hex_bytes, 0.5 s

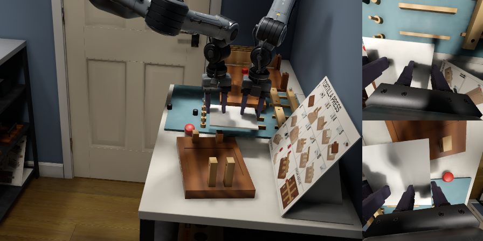R 155 648 1400, 7 100 1, -100 7 -3, 43. L 275 648 1390, -7 100 1, 99 7 -15, 44. Base. Camera 759, 2 45 89, 100 -5 0

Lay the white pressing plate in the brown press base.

8008008008008008008FB8008008008008008008CEA0B2AD7FF
